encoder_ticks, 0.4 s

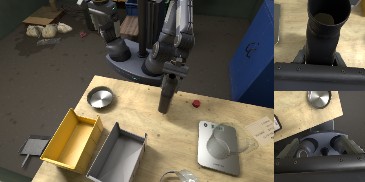R joints -51 22 7 63 -14 111 55, 307 26 385, 0 0 -100, 0 -100 0, 110. L joints 33 -33 0 136 2 34 -30, 292 352 162, 58 7 -81, 17 -98 3, 56. Torso joints 538. Camera 767 495 770, -50 -36 -79, -54 84 -4
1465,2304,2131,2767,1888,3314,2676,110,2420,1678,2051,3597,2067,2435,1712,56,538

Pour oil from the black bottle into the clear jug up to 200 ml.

1465,2303,2131,2769,1888,3313,2676,110,2437,1806,2037,3414,2132,2458,1802,50,538
